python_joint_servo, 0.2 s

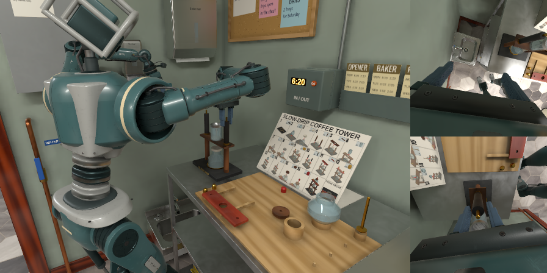R joints 105 37 -101 90 -78 89 154, 502 -180 263, -1 0 -100, -97 22 1, 36. L joints 136 45 -130 97 -60 66 -164, 511 226 348, 24 -19 -95, -40 -91 8, 110. Torso joints 439. Base. Camera -385 -722 566, 76 56 -33, 59 -81 -2
right.servo_j([1.826, 0.648, -1.756, 1.564, -1.360, 1.554, 2.690])
right.gripper.move(0.036)
left.servo_j([2.380, 0.793, -2.272, 1.694, -1.045, 1.148, -2.864])
left.gripper.move(0.110)
torso.move(0.439)
base.move(0.000, 0.000, 0.000)

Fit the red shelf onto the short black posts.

right.servo_j([1.895, 0.651, -1.713, 1.544, -1.309, 1.645, 2.627])
